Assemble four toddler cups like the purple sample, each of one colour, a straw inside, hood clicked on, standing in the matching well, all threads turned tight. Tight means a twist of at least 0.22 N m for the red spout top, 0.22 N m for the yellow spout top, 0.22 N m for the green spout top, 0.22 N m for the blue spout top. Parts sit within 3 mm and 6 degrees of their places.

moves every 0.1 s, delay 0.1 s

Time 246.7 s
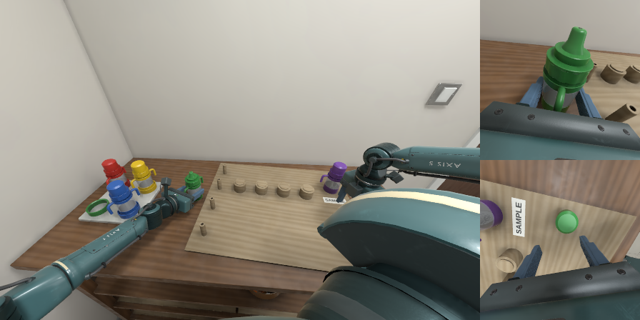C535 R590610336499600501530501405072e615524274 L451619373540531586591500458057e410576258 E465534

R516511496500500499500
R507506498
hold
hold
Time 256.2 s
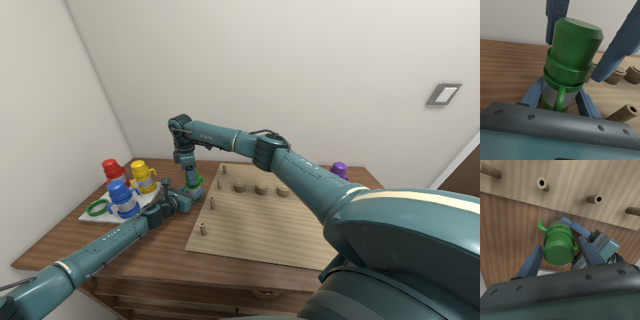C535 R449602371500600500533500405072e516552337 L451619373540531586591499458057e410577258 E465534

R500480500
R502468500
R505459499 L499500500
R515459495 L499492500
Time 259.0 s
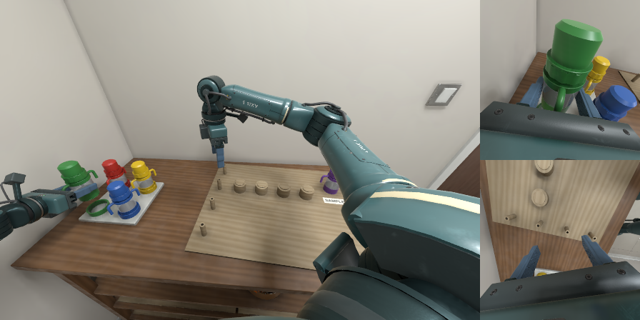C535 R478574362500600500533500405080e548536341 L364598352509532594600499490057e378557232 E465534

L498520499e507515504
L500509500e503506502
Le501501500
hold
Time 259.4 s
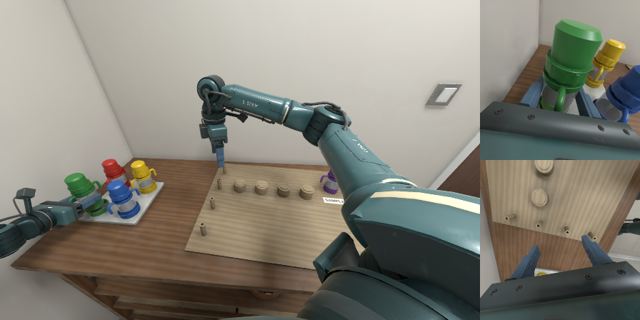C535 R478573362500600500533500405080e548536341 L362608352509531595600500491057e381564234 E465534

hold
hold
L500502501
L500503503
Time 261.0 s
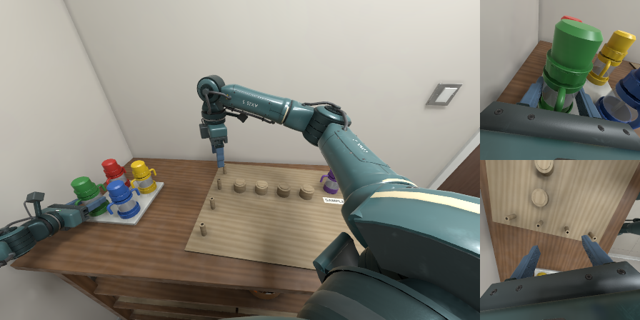C535 R478573362500600500533500405080e548536341 L362614354509531595600500491057e385568238 E465534

L500505500
L500505500
L500503500
hold
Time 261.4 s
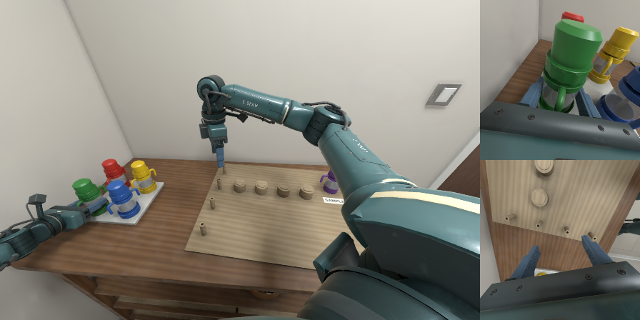C535 R478573362500600500533500405080e548536341 L362616354509531595600499491057e386570239 E465534

hold
L500502500500500501531
hold
hold
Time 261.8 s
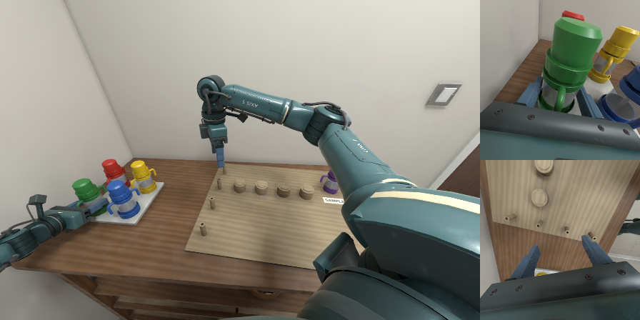C535 R478573362500600500533500405080e548536341 L362616354509531595600500491067e386570239 E465534

L500499499
L500499491
L498500481
L496499470
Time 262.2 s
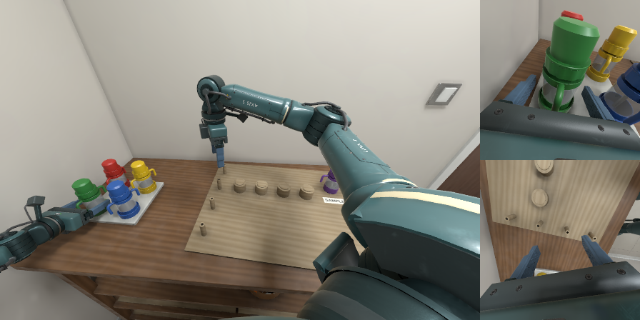C535 R478573362500600500533500405080e548536341 L362616351509531595600500491088e385570237 E465534

L496495463
L496489461
L497482463
L498475469
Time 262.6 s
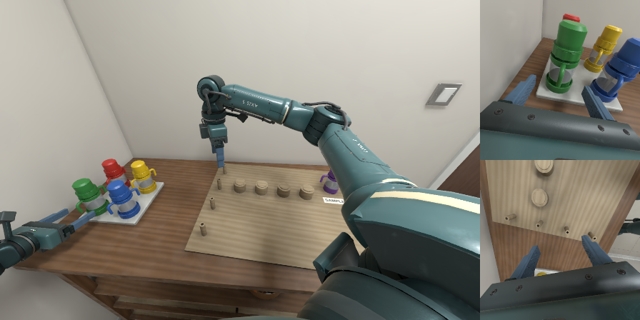C535 R478573362500600500533500405080e548536341 L361613336508531595600500491088e376568219 E465534

L498472475
L499478483
L499486490
L500493496
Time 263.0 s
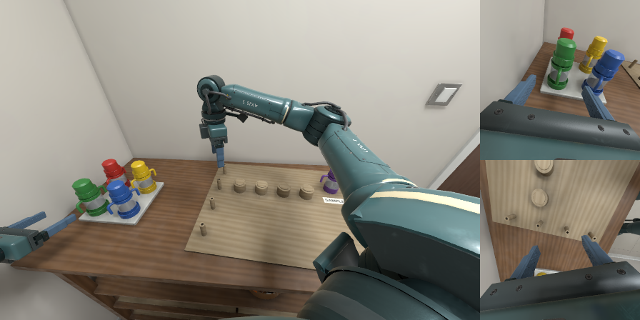C535 R478573362500600500533500405080e548536341 L360602326508531595600500491088e371560206 E465534

hold
hold
hold
hold
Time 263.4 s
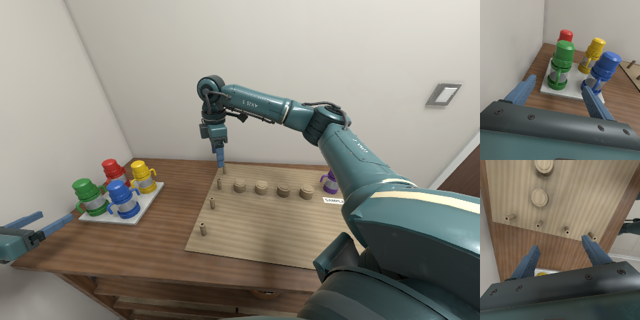C535 R478573362500600500533500405080e548536341 L360601325509531595600500491088e370558205 E465534

hold
hold
hold
hold
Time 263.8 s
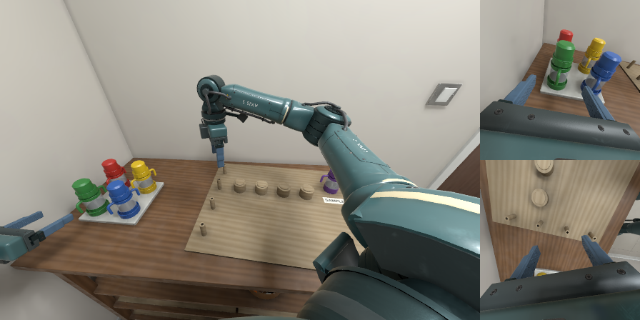C535 R478573362500600500533500405080e548536341 L360601325509531595600500491088e371558205 E465534

done
